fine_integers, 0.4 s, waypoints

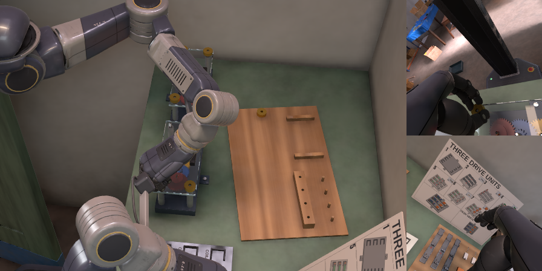R 492 -240 305, 0 0 -100, 100 0 0, 96, tips 15 -12 123, 21 106 124, 4 106 125, -13 107 122, -28 104 102. L 377 111 101, 0 0 -100, 91 42 0, 10, tips 26 -35 123, 25 -61 124, 5 -60 124, -10 -42 56, -22 -42 51. Base. Camera 523 -634 1166, -5 64 -77, 100 9 1
49184,-24038,30499,-22208,-22187,7,9600,1494,-1203,12307,2111,10564,12424,395,10632,12532,-1254,10668,12163,-2815,10435,10223,37734,11140,10078,-16919,-26441,54,972,2639,-3537,12286,2452,-6066,12422,533,-5951,12426,-1001,-4213,5618,-2181,-4167,5118,0,0,0

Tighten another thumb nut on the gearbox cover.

49137,-23996,30511,-22202,-22193,-8,9600,1492,-1200,12307,2112,10562,12425,393,10631,12533,-1256,10666,12164,-2816,10434,10224,37742,11198,10193,-24578,-19497,-22,0,2318,-6610,10843,2125,-4547,11836,520,-4528,11769,-1012,-4228,5613,-2142,-4168,5105,3,-4,2
